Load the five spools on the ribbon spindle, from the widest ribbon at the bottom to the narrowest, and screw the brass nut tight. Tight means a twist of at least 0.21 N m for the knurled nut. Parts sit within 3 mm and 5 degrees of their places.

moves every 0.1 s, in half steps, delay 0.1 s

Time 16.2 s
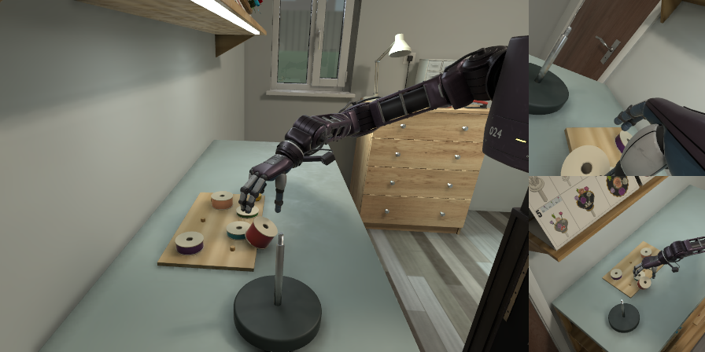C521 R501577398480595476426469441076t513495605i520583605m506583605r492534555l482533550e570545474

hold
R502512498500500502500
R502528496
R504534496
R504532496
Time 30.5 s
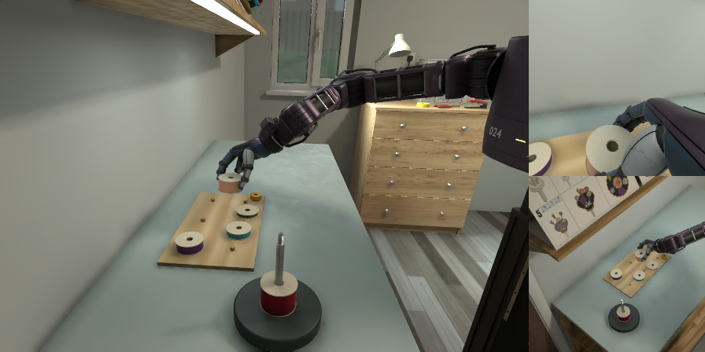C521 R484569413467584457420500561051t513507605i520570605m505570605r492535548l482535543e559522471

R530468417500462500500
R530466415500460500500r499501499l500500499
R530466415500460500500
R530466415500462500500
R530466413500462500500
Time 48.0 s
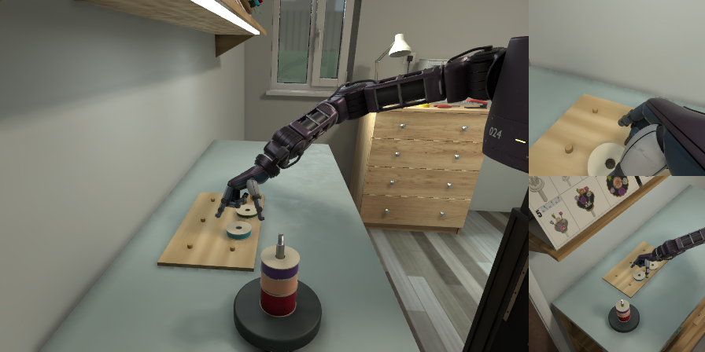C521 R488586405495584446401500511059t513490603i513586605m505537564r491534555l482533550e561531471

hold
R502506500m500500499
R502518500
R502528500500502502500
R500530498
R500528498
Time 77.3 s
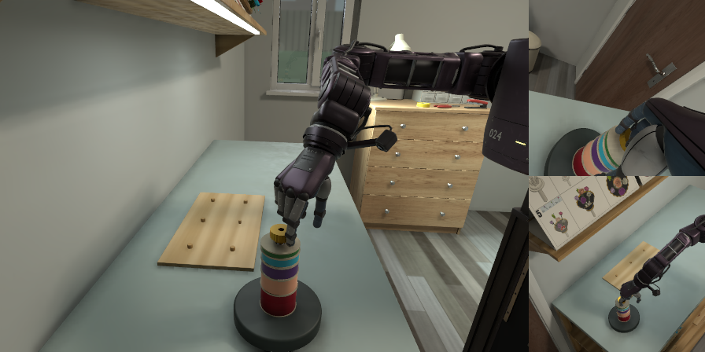C521 R516561350500600500435500424035t513506604i513572606m505536562r492534556l482533549e547507433

R467500504l500500501
R470500515i498501499
R477500526
R486500531
R501498530i498495500
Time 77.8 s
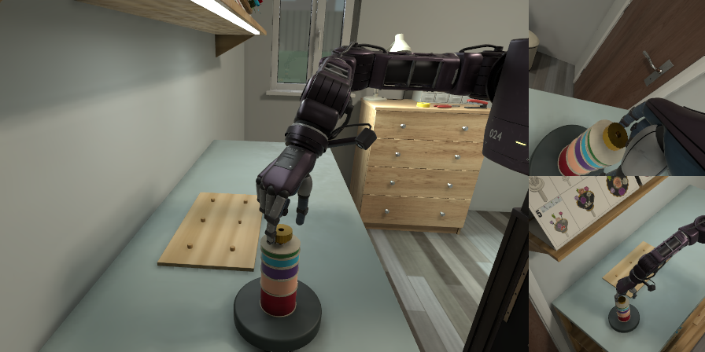C521 R509561354500600500435500424038t513506604i513577605m505536562r492534556l482533550e547508435

R515498526i499493501
R524498521
R531498512i502491501
R534500498i503490501
R536500482
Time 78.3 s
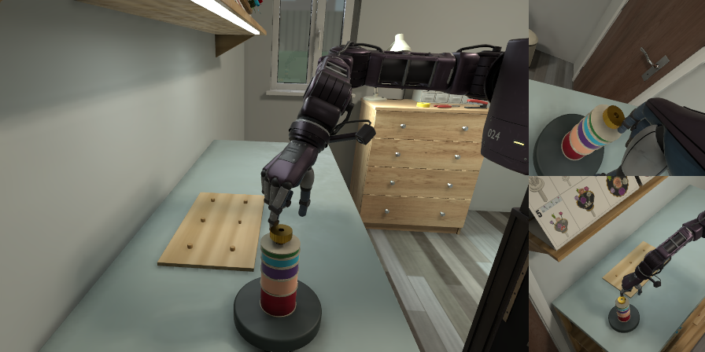C521 R513560359500600500434499425035t513506604i511570605m505536562r492534556l482533550e548507441

R530500469i503497500
R516502464i503502500
R500502466i502506500
R489502471i501509501
R478502477i500511501
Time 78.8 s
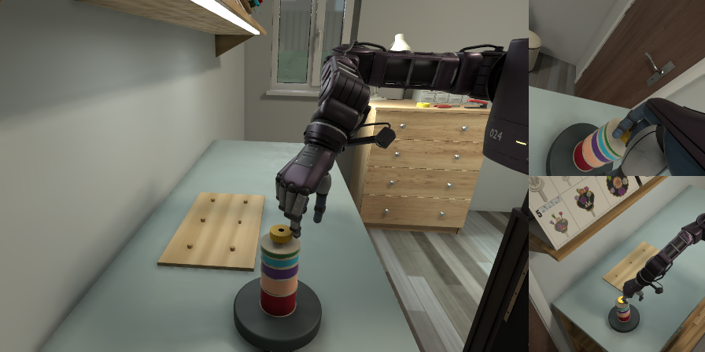C521 R517560352500600500435500424031t513506605i515564605m505536562r492534556l482533550e547507435

R471502487i499512500
R468500498i499511499
R468500512i497509499
R477500522
R491500527i498500500
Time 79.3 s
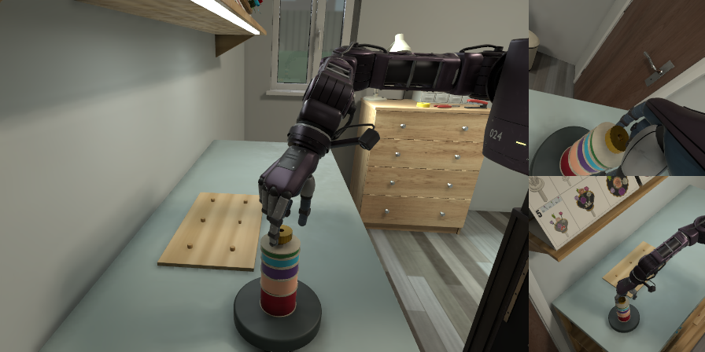C521 R510561353500600500435500424039t513506604i513579605m505536562r492534556l482533550e547508434

R503498527i499496500
R513498524i499494500
R522498519i500492500
R531498510i501490501
R536498498i503489501
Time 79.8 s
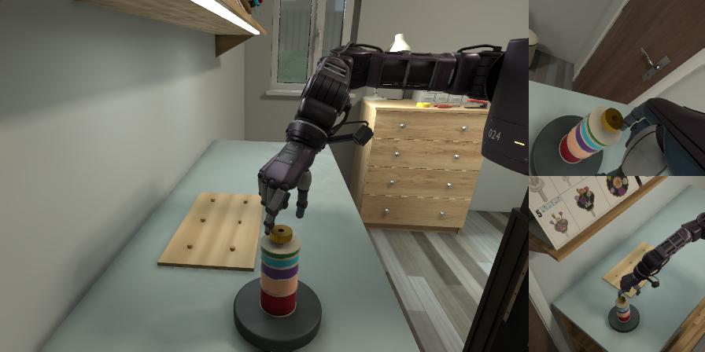C521 R511561359500600500434500425039t513506604i510578604m505536562r492534556l482533550e548508440

R536498484i504489501
R532500469
R518500462i503499501
R502502464i502505501
R489502471i501507501
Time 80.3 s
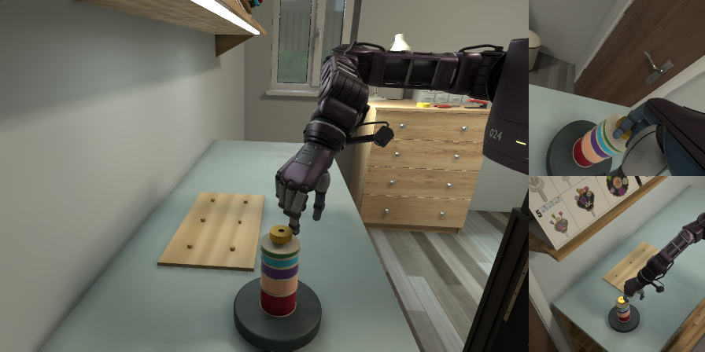C521 R517560354500600500434500425031t513506605i514563605m505536562r492534556l482533550e548507436

R478502477i500510500
R471502487i499511500
R468500498i499512500
R468500512i498510499
R475500523i497505499
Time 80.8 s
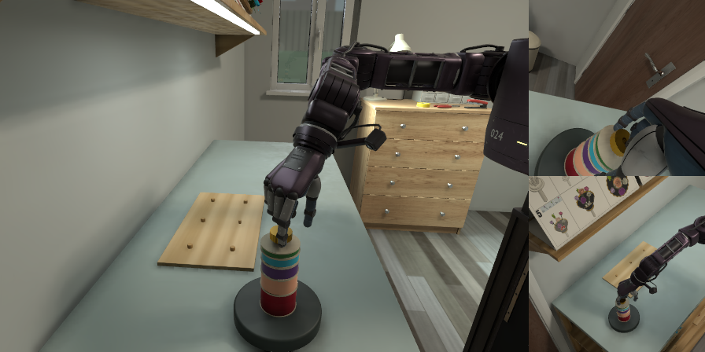C521 R511561351500600500435500424038t513506604i515577605m505536562r492534556l482533550e547508433

R489500527i498501500
R503498527i497498500
R515498524i498496500
R524498519i499494500
R529500509i500491501
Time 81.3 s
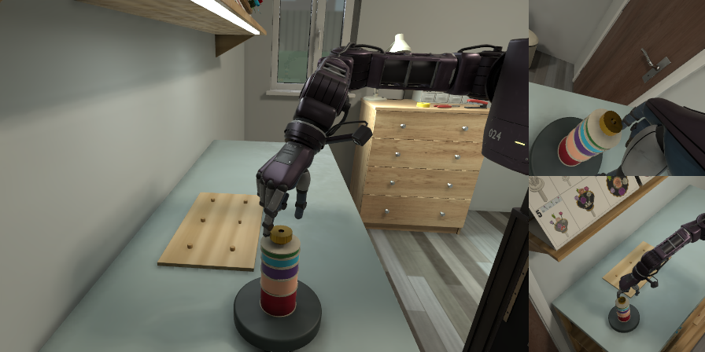C521 R511561358500600500434500425040t513506604i510581604m505536562r492534556l482533550e548508439

R534498498i502490501
R536498484i503489501
R534500468i503492501
R521500460
R502502462i502504501
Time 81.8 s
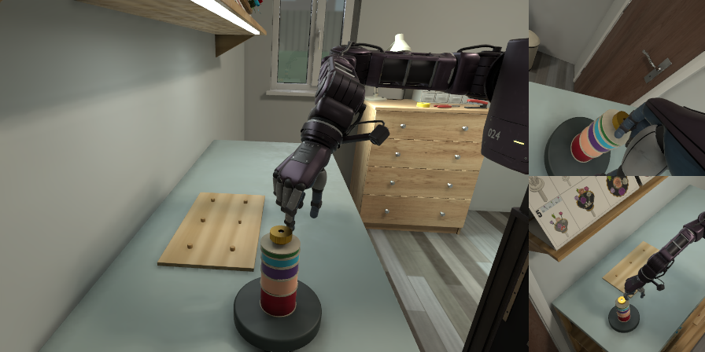C521 R517560355499600500434500425031t513506604i512564605m505536562r492534556l482533550e548507438

R487502470i502507501
R478502477i501510500
R470502484i499512500
R459500489i499512499
R462500496i497511499
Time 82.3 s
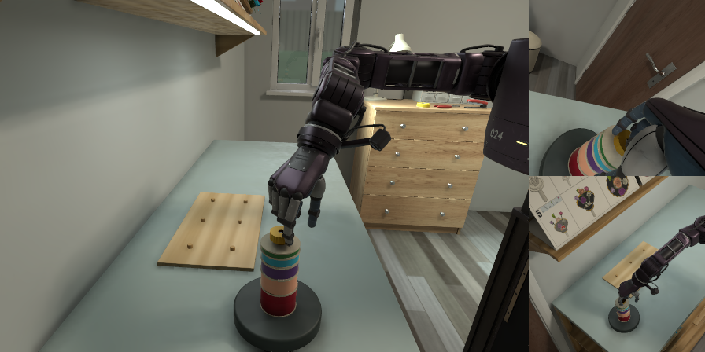C521 R512560350500600500435500424036t513506604i515573606m505536562r492534556l482533550e547509432

R480500498i497504499
Ri498498500
Ri500496500
R502498498
Ri500498500
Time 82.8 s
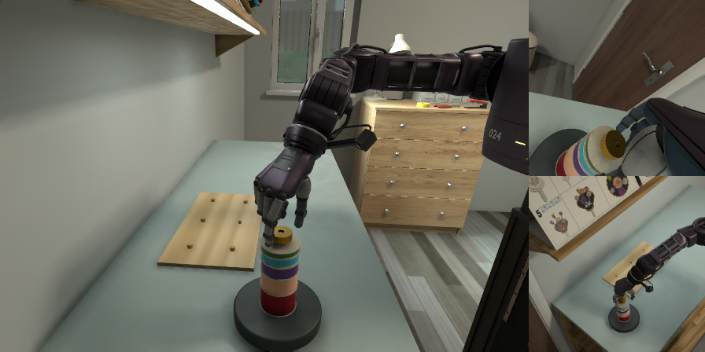C521 R509561350500600500435500424036t513506604i513574605m505536562r492534556l482533550e547509431

hold
R504500500
R504500515
R505502531
R506500537
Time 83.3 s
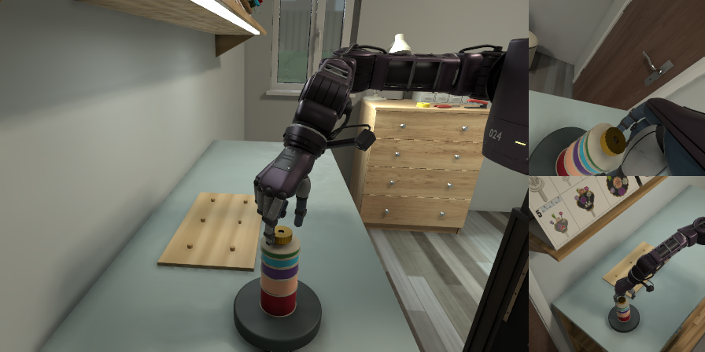C521 R509561353500600500435500424037t513506604i512575605m505536562r492534556l482533550e547509434

R511500531
R519500524i501494501
R528498515i501491501
R536498504i502490501
R537498490i504489502
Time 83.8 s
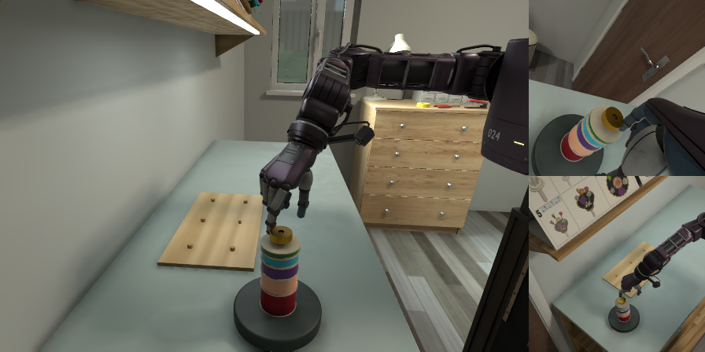C521 R512561359499600500433500425037t513506604i510575605m505536562r492534556l482533550e548508441

R535500476i504492501
R524502464
R508502465i502503500
R495500469i501505500
R485500476i500508500
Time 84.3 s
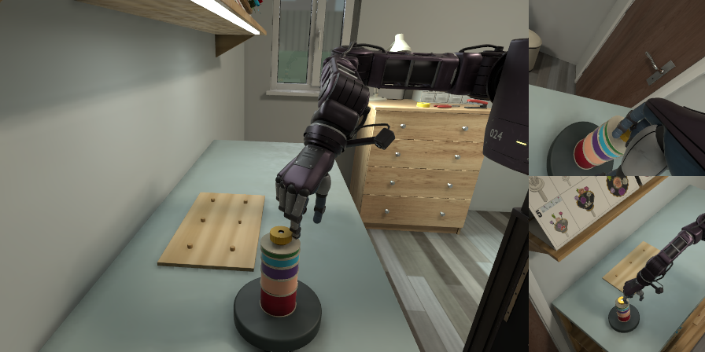C521 R517561353500600500435500424031t513506605i515564606m505536562r492534556l482533550e547508436

R476500483i499510500
R471500493i499511500
R467500504i499510500
R470500519i498507499
R481500526i497502499
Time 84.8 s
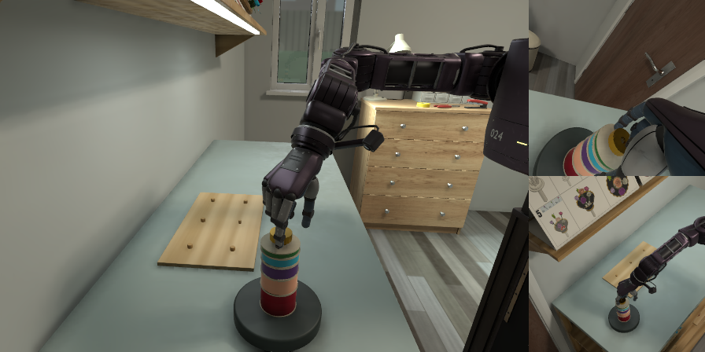C521 R510561352500600500435500424038t513506604i515578605m505536562r492534556l482533550e547509433

R497498528
R509498527i497497500
R520498522i498495500
R528500517i499491501e502490522
R539498510i501490501
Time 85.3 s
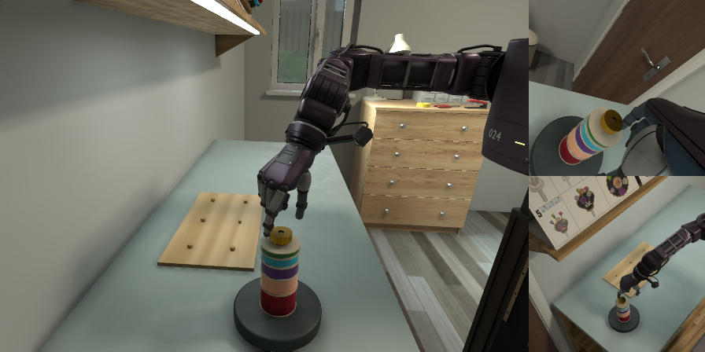C521 R511561358500600500434500425040t513506604i509581604m505536562r492534556l482533550e548508440

R546498503i503488502
R537498496i503490501
R519500492
R502500496i501501500
Ri500504500
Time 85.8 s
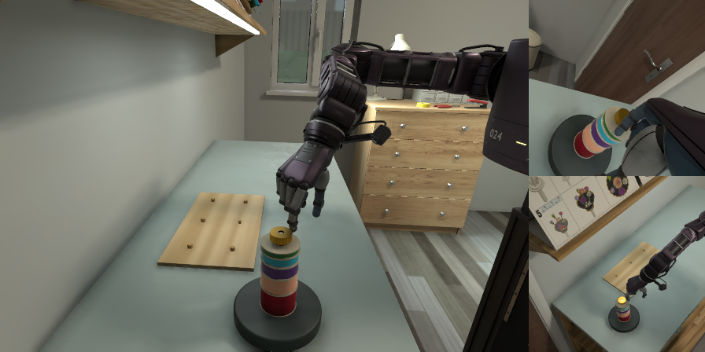C521 R517561359500600500434500424034t513506605i513569605m505536562r492534556l482533550e548507442

hold
hold
hold
R503500492
R503500488
R504500486
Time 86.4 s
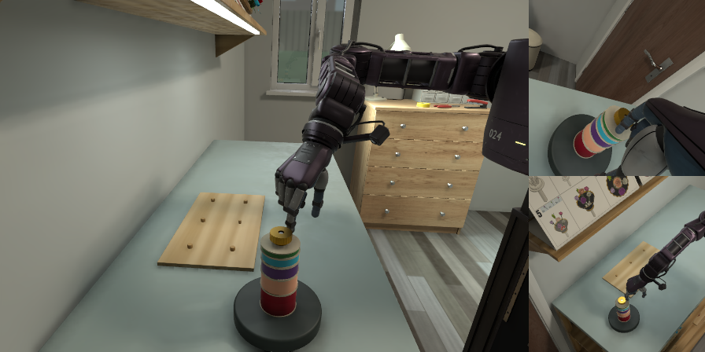C521 R517561359500600500435500424035t513506604i512572605m505536562r492534556l482533550e548507441

R504500484
R504500484
R502500482i501505500
R500502482i501506500
R500502482i501508500
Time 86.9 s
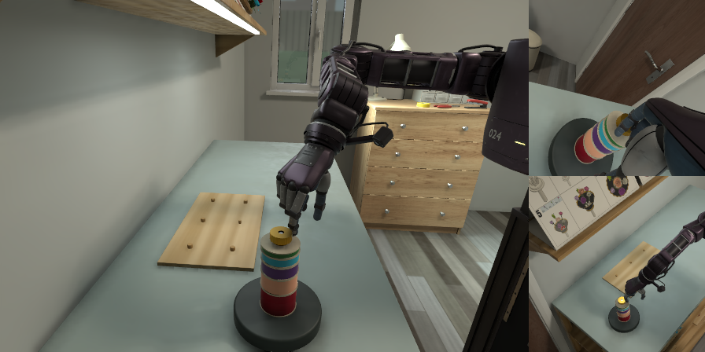C521 R518561356500600500434500425033t513506604i513567605m505536562r492534556l482533550e548507438

R500502484i500509500
R498500486i499510499
R493500487
R491500487i499509499
R489500489i498507499
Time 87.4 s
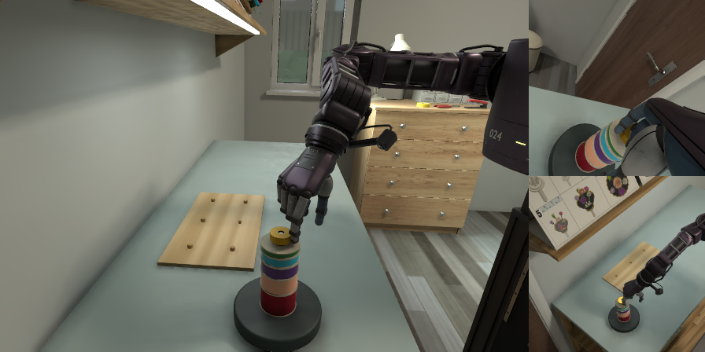C521 R517561352500600500435500424035t513506604i514572605m505536562r492534556l482533550e547508435

R489500491i498506499
R489498493i498504499
R489498495
R488498497i498500500
R490500497i499497500
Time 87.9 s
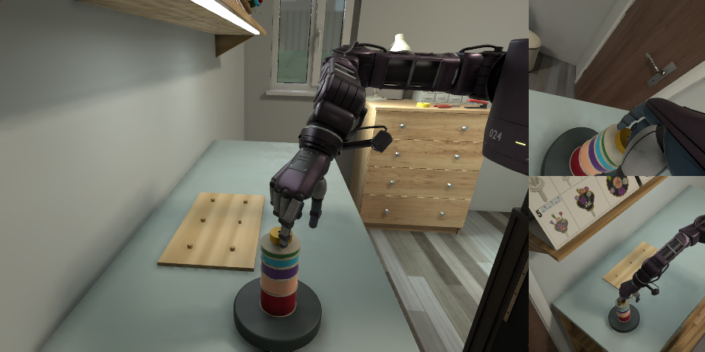C521 R514561351500600500435500424039t513506604i512579604m505536562r492534556l482533550e547508433

R492500497i500496500
R492500501i500496501
R492498503i500496501
R489498505i500496501
R491500507i500495500
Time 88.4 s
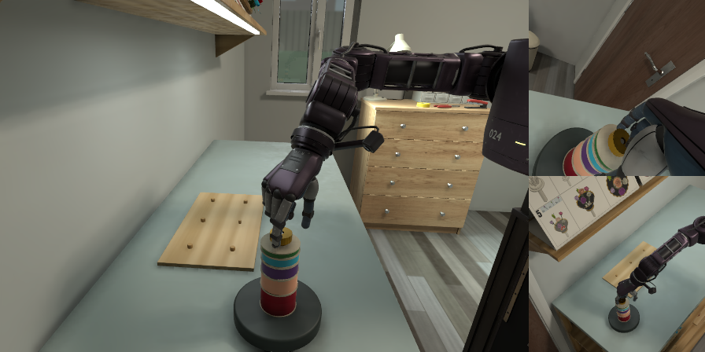C521 R511561351500600500435500424037t513506604i512576605m505536562r492534556l482533550e547508432

R493500509
R495500511i500495500
R495498511
R497498512i500494500
R501498512
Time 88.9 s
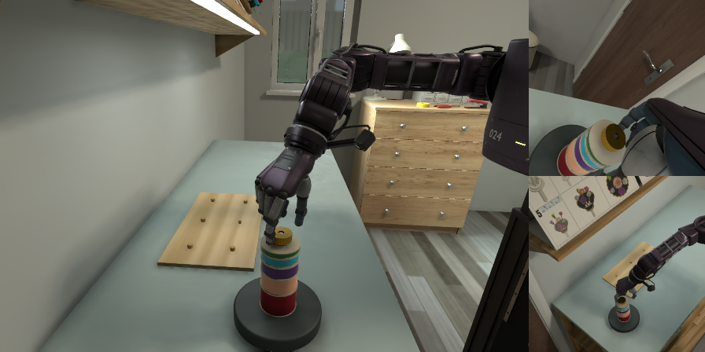C521 R509561353500600500435500424037t513506604i513575605m505536562r492534556l482533550e547509434

R502500514
R504500515i500493500
R506498515i500492500
R509498511
R511498509i501492501
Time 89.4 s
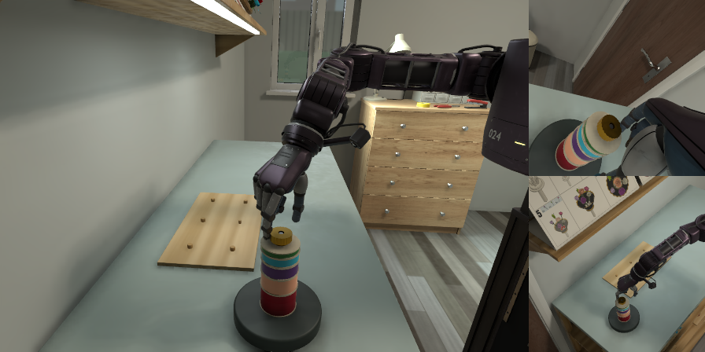C521 R509561356500600500434500425036t513506604i511574605m505536562r492534556l482533550e548508437

R513500510i502492501
R515500508
R515500506
R518498504
R520498500i503494500
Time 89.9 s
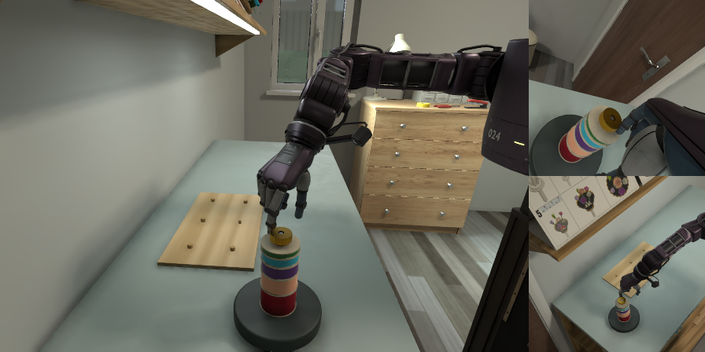C521 R510561359500600500434500425035t513506604i511572605m505536562r492534556l482533550e548508440

R520498498
R519500496
R517502494i502502500
R513500493i501504500
R513500491i501506500
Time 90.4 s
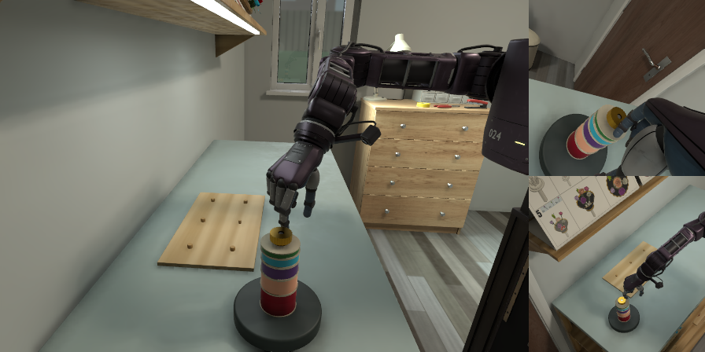C521 R514561359500600500434500425032t513506605i513565605m505536562r492534556l482533550e548508441

R515500490i501507500
R516500486i501508500
R510500485i500508500
R508500483i500509500
R508500483i500510500
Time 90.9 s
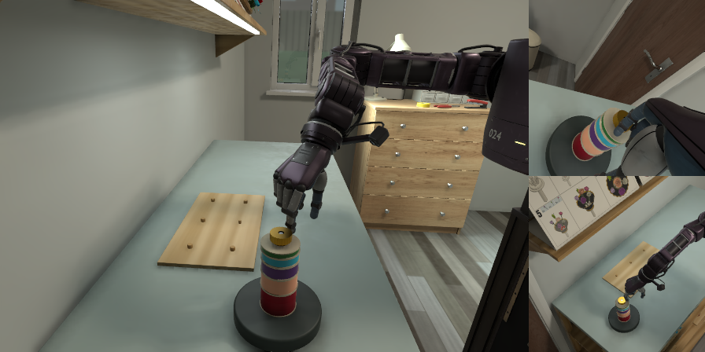C521 R517561358500600500434500425033t513506604i513567605m505536562r492534556l482533550e548508440

R506500481i500511500
R502500480i501512500
R500502482i500512499
R498502482i500513499
R496500485i499513498
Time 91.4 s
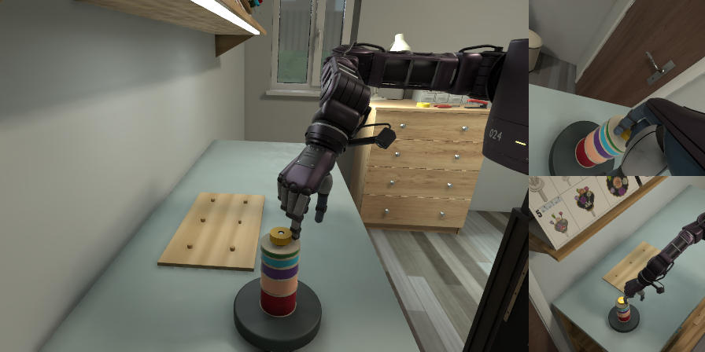C521 R518561354500600500435500424035t513506604i514572606m505536562r492534556l482533550e548508436

R491498489
R491498491i498506498
R491500489i498502499
R491500489i498499500
R491498493i498497500
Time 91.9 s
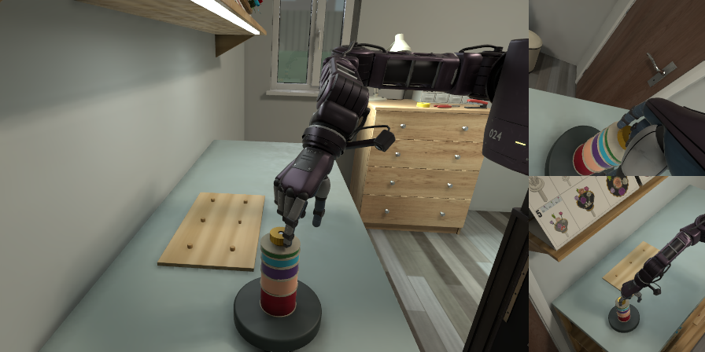C521 R516561351500600500435500424040t513506604i513581604m505536562r492534556l482533550e547508434

R491498495i499494501
R490500497i500493501
R490500497i500494501
R488500499i500495500
R488500499i500496500
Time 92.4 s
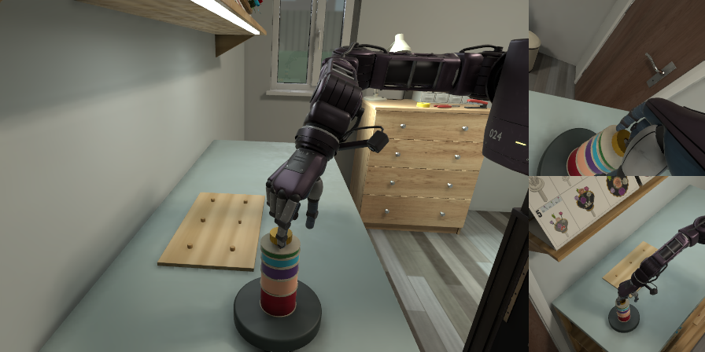C521 R513561350500600500435500424036t513506604i513574605m505536562r492534556l482533550e547508432

R488500501
R488500501i499498500
R490498501
R492498499
Ri499499500
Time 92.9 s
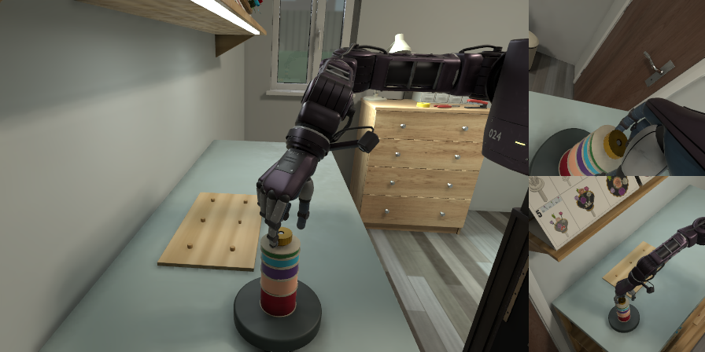C521 R510561350500600500435500424035t513506604i513571605m505536562r492534556l482533550e547509431

Ri499500500
Ri500502500
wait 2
Rt500498500i501502500m500500502
Rt500494500i503507500m499503515
Rt500488500i505510501m498518534
Rt500486499i505514499m499538539
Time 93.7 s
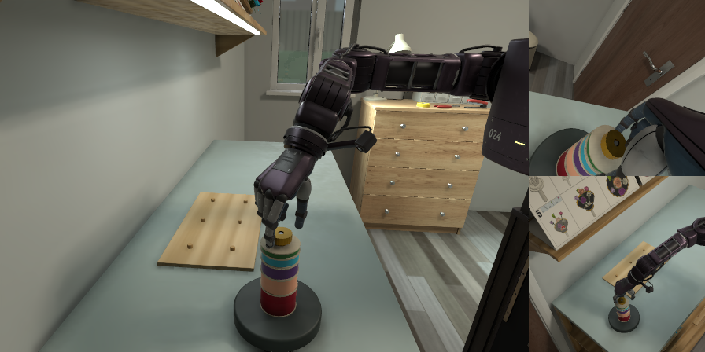C521 R509561350500600500435500424042t513503605i514577605m505537572r492534556l482533550e547509431

Rt500489499i505510499m501545527
Rm500534511
Rm502535505
Rm502537501
Rm502538499
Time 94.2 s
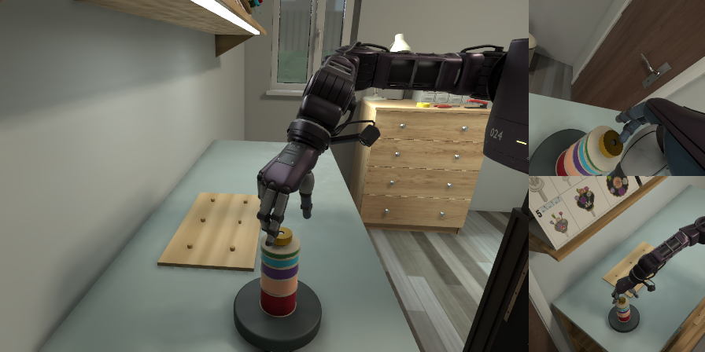C521 R510559351499600499434498425075t513490603i520588605m505567602r492534556l482533550e547508431

hold
Rm500499501
Rm499490503
Rm499490503
hold
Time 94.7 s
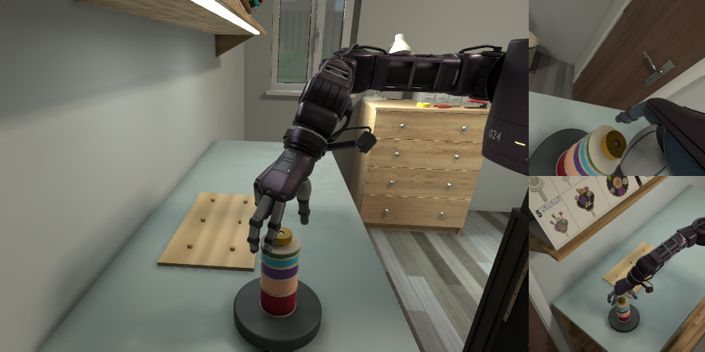C521 R509561350500600500435500424081t513490603i520588605m506593605r492534556l482533550e547509431

R500500498m500498500
Rm500499500
hold
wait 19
Rt500507501i500496500m500495500
R498500496t500517501i500488500m500488500
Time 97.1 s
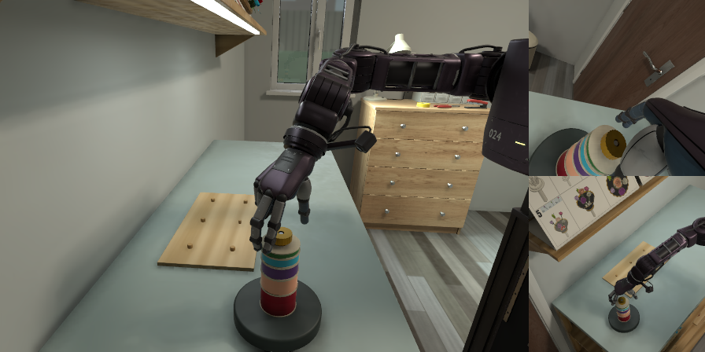C521 R509561350500600500435500424081t513490603i520588605m505590605r492534556l482533550e547509431

R497500492i500489500m500488500
R495500489t500513500i500493499m500488500
R495500489t500513500i500491499m500488500
Rt500515500i500488500m500488500
R500500498500504500500t500514500i500488500m500488500
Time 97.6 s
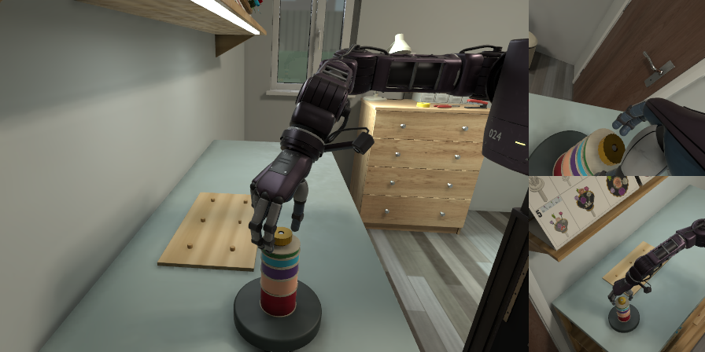C521 R508561348500600500435500424046t513512604i520571605m505571605r492534556l482533550e548510428

R502498500500514500500t500510500i500488500m500488500
R502498498500524502500t500498500i500491500m500491500
R502498496500528502500t500504498i500500499m500501499r500500499
R502500496500528500500t501515496i499498499m500498498r500500497l501500498
R502500500500528500500t503526491i499493497m500494496
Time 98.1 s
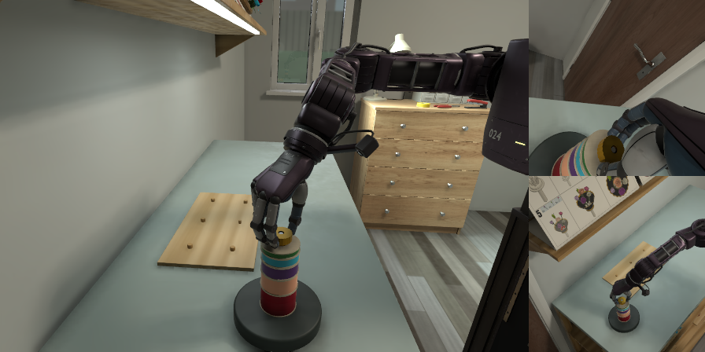C521 R508561348500600500423500436028t512519604i520559605m505560605r492534555l482533550e548508427

R502498500500530500500t503526491i499491497m500491496
R500498498500530500500t504526491i499487497m499488496r500500498l500500498
R498498496500530500500r500500498
R498498498500528500500r500500498l500500498
R500498498502528502500t506526490i498489497r500500498l501501498
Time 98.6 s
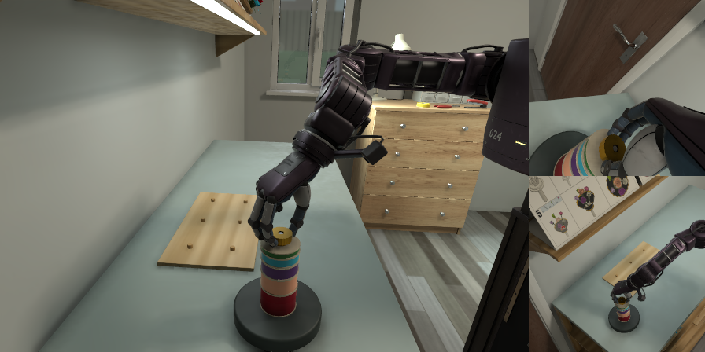C521 R508562348500600500411500455024t510522604i520558605m505559604r492534552l482533547e548507424

R500498500502530502500t507527490r500500498e502508480
R500498500500530500500
R500498500500530500500r500501498l500500498
R500498500500528500500
R500498500500528500500
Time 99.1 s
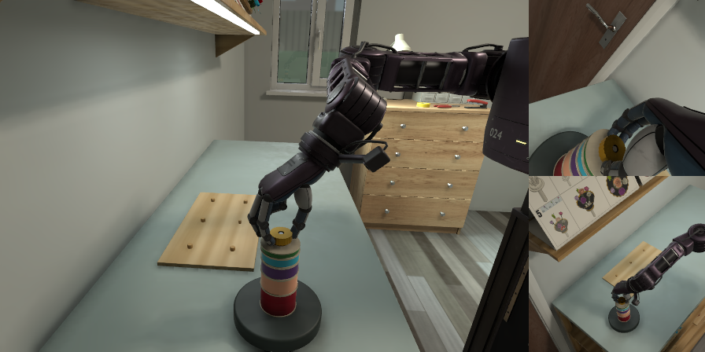C521 R508561348500600500402500481024t510522604i520558605m504558604r492534549l482534544e549508418

R500498500500530500500
R500498500500530500500t508527490r500501499l500501500
R500498500502526500500
hold
hold
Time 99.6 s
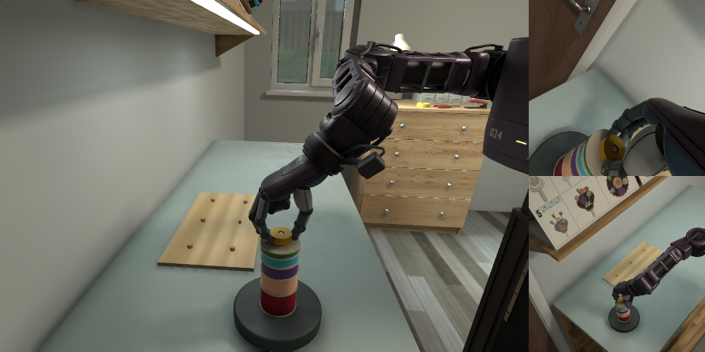C521 R508561348500600500400500503024t510522604i520557605m504559604r492535548l482535543e550508413

hold
R500498500500506500500
R500498500500516500500t510527490i497488497m500490497r499501499
R500498500500524500500e508486479
R502500500500528500500e512472469
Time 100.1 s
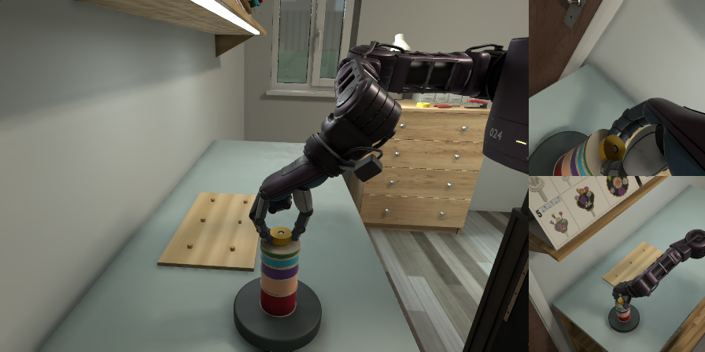C521 R508561348500600500401500512024t511522604i520558605m505559604r491536547l482535543e551507410

R502498500500526500500
R500498500500516500500
hold
hold
R500500500500498500500t508523492i498489497m500491497
R502500500500496500500t503510498i499495499m500496499
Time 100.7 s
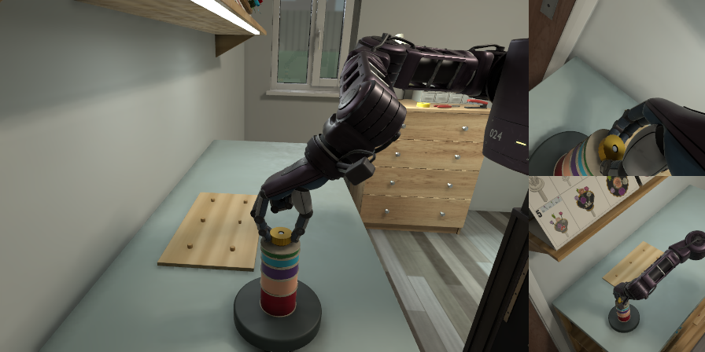C521 R508561348500600500403500524024t511522604i520558605m505559605r491536547l482535543e552505407

R502500500500494500500t500499500i500501500m500501500
R500500500500494500500t500497500i500503500m500503500
Rt501496500i500505500m500505500
Rt502487500i500513500m500513500r500498502l500500501
Rt502487500i500510500m500509501r500499503l500498505
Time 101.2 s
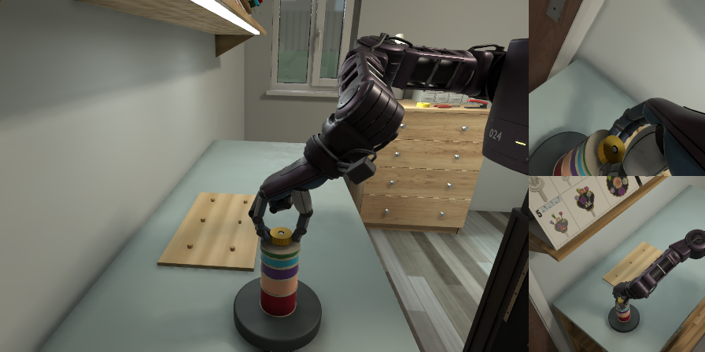C521 R508561348500600500402500520033t510517604i520562605m505563605r491536547l482535543e552505408

Rt502492500i500506500r500498506l500499503
R504498500t501498500r500500504
Rm501500500l500500501
Rt500501500r500500502
R502498500500494500500t500505500i500499500m500498499r500499503l501499503
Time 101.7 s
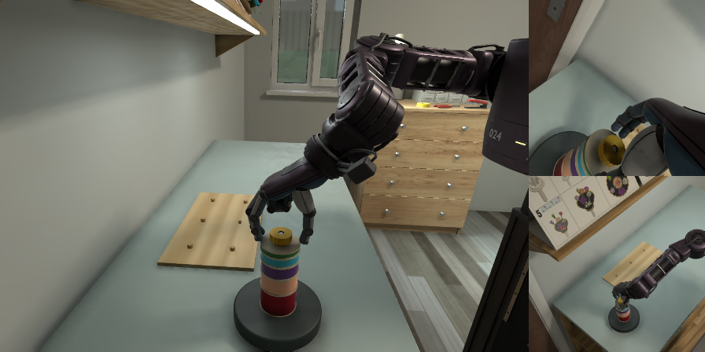C521 R508561348500600500402500520051t512507604i520571605m505571606r491535553l481534547e552505408

R502500498500488500500t501514499i500494500m500494499r500499501l501500502
R502500500500478500500t500505500i500497500m500497500r500500501l501500502
R502498500502470502500t501514498i500492499m500492499r500500499l500500499e491508527
R502498500500464502500t500495501i500501500m500501501r500500501l500500501
R502500500500462500500t500494500m500502500e490520539
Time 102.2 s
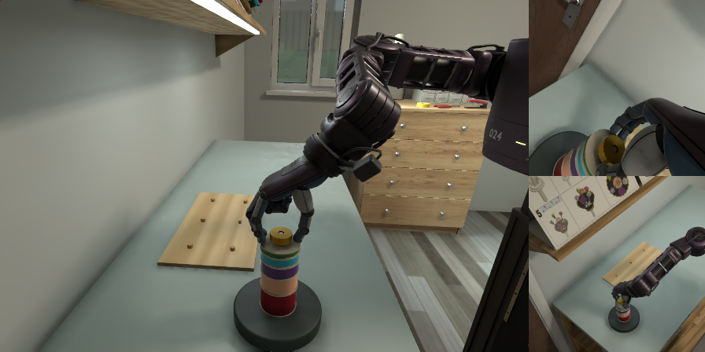C521 R508561348499600501400499503032t513519604i520564605m505564605r491534555l482533549e550505413

R502498500500460500500t499491500
R502498500500460500500e492520537
R502498498500462500500t500498500
R502500500500462500500
R502498500500462500500
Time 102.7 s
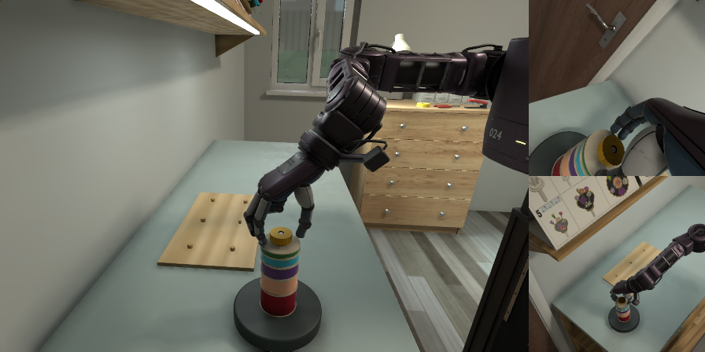C521 R508561348500600500405500469045t512510604i520568605m505567605r491534556l482533550e548509422

R502498500500460500500t500501500
R502498498500460500500
R502500498500462500500
R502498500500462500500
R502498500500464500500
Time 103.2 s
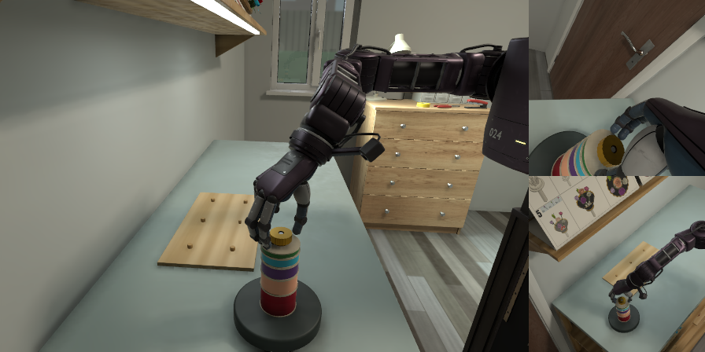C521 R508561348499600501421500439044t513511604i520568605m505568605r491534556l482533550e548510427

R502498500500470500500
R502500498500478500500
R502500498500486500500
hold
hold
